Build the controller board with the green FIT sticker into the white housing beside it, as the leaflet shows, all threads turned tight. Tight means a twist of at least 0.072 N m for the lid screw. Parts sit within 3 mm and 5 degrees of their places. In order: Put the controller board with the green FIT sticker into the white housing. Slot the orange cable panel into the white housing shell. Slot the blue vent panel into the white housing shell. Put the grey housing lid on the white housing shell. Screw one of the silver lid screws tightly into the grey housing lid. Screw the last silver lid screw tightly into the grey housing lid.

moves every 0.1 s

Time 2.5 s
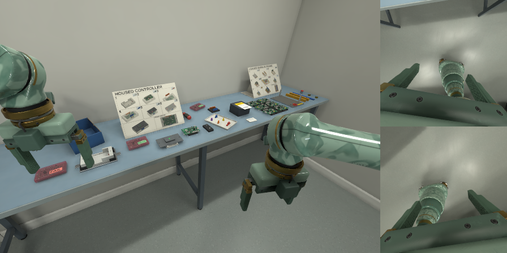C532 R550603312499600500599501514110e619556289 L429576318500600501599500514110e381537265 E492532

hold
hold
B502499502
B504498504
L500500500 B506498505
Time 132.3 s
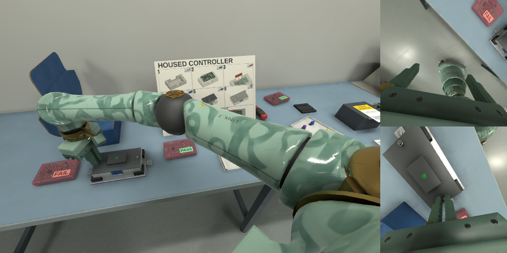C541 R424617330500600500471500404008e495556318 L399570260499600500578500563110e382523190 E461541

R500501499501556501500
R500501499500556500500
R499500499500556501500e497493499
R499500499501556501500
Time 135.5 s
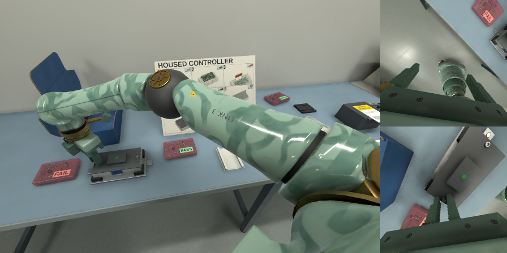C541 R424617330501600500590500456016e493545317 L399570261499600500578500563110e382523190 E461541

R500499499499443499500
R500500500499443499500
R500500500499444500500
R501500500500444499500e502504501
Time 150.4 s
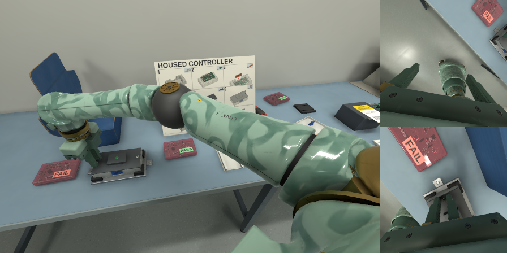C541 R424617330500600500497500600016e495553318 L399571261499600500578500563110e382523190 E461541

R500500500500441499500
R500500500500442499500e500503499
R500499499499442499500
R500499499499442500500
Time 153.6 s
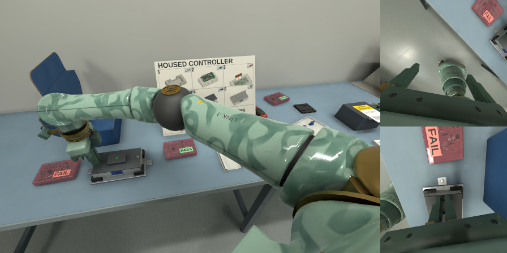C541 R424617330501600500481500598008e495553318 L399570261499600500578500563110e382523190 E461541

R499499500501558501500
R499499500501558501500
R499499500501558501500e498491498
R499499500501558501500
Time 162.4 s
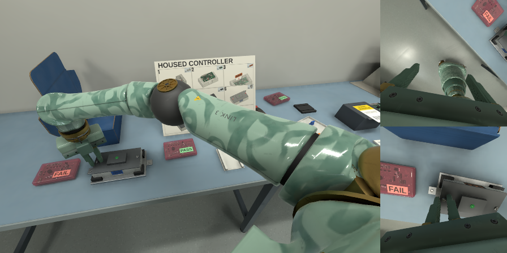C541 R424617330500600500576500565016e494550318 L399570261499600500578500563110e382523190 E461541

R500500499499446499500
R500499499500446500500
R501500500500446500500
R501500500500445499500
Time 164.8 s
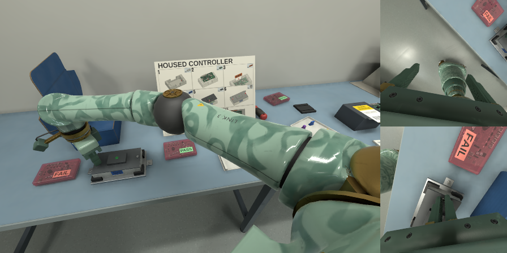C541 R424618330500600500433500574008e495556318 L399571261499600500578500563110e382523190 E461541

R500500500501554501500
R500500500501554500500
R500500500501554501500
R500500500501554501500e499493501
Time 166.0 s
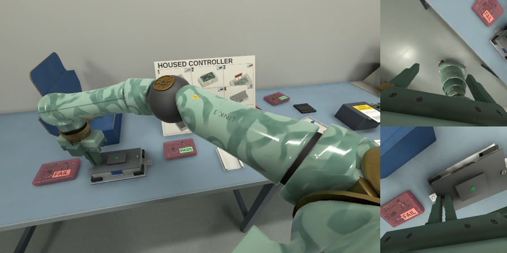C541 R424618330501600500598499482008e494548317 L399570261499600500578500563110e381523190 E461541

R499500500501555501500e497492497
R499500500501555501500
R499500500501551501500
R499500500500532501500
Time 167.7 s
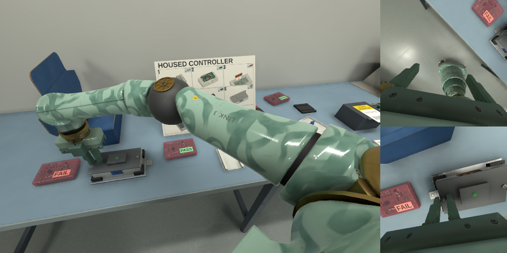C541 R424617330501600500597499525016e494549317 L399570261499600500578500563110e382523190 E461541

R501500500500451500500
R501500500500451499500e500503500
R500502499499452499500
R500504499499455499484
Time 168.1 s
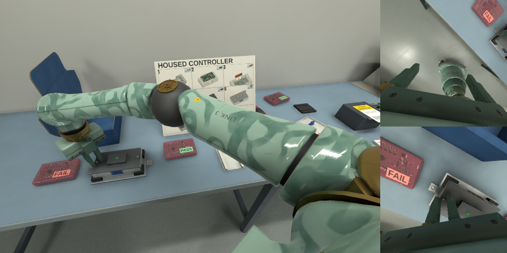C541 R424618330500600500554500584016e494551318 L399570261499600500578500563110e382523190 E461541

R501504500500472500500
R501504499500490500500
hold
R501504499500504499500
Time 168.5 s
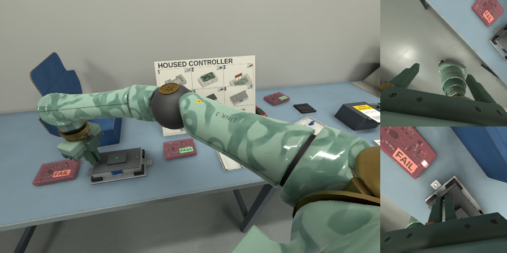C541 R424618330500600500531500595008e494552318 L399570261499600500578500563110e382523190 E461541

R501504499500526500500
R501504499501548500500
R501504499501558500500e498493499
R500504499501560501500e498492499
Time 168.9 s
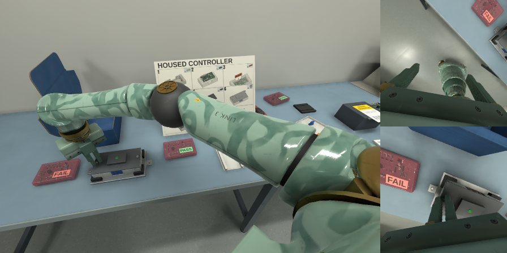C541 R424618330500600500578500562008e494550318 L399570261499600500578500563110e381523190 E461541

R500504500501560501500e499494499
R499503500500560501500e498495498
R499503500500560501500
R499503500501561501500
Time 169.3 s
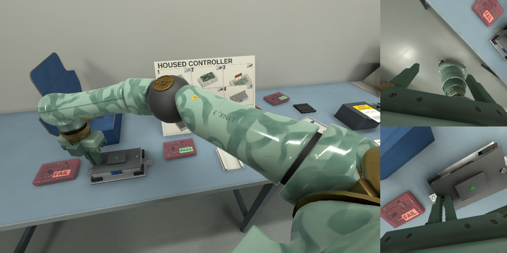C541 R424618330500600500598500479008e493548317 L399570261499600500578500563110e381523190 E461541

R499503500501561501500
R499503501501557500500
R499503501501536500500e497495496
hold
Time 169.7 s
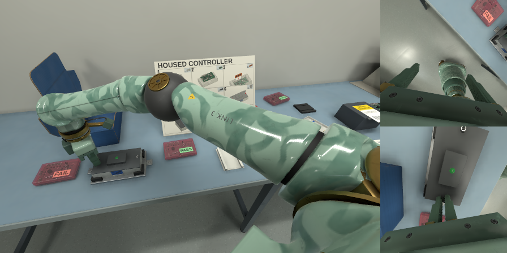C541 R424618330501600500558500418008e492545316 L399570261499600500578500563110e381523191 E461541

hold
hold
R499503501500502500510
R499503501500502500508
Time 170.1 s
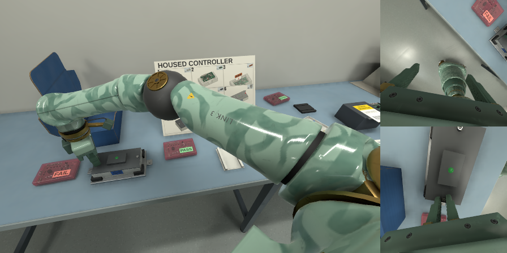C541 R424618330501600500556499417018e492545316 L399570261499600500578500563110e382523190 E461541

hold
R500503499
hold
hold
R500497500
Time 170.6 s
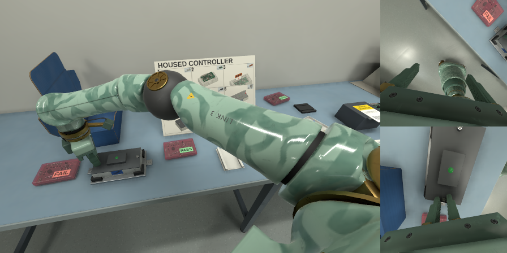C541 R424618330501600500556499417016e492545316 L399570261499600500578500563110e382523190 E461541

R500490500
R501478499
R504470497500500501507
R511467492
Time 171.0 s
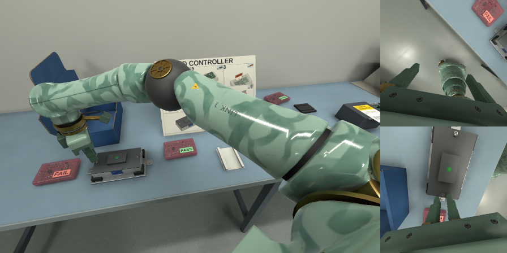C541 R425610329500600500556500417020e495539318 L399570260499600500578500563110e382523190 E461541

R519467486500500500511e519459510
R525468480e522446503
R530471477500500500506e522443496
R530475478e520450492
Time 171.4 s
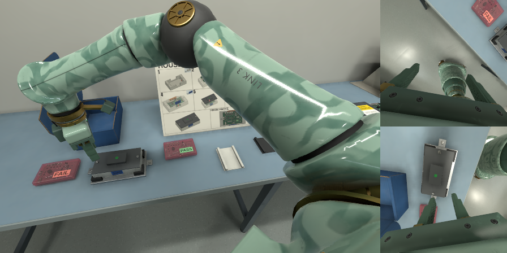C541 R435596321500600501556501417037e504517320 L399570260499600500578500563110e382523190 E461541

R527478481499501499500e517461491
R519483486e513474493
R512490491e508485495
R506496496e503494498
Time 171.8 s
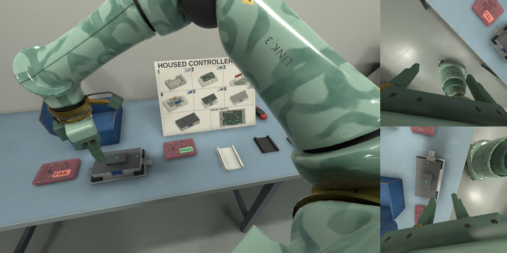C541 R443589315500600501555501417037e510505317 L399570261499600500578500563110e382523190 E461541

R502499499499500500503e500498499
hold
hold
hold
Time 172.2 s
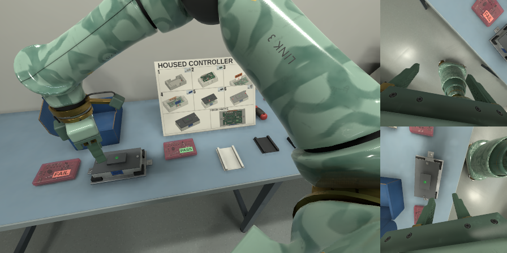C541 R444589315500600500555500417040e510504316 L399570261499600500578500563110e382523190 E461541

hold
hold
hold
hold
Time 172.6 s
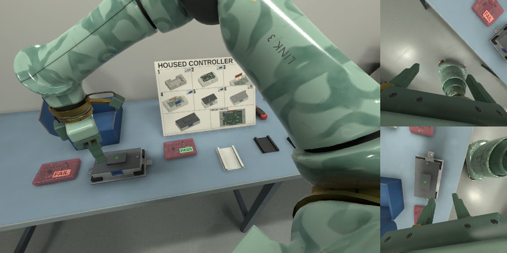C541 R444589315500600500555500417040e510504316 L399570261499600500578500563110e382523190 E461541

hold
hold
hold
hold
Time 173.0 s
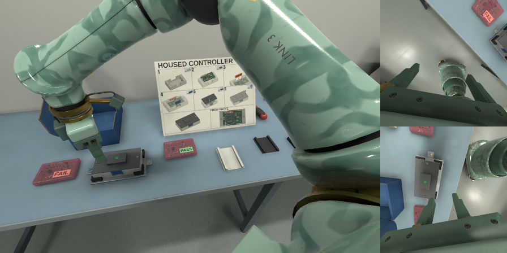C541 R444589315500600500555500417040e510504316 L399570261499600500578500563110e382523190 E461541

done
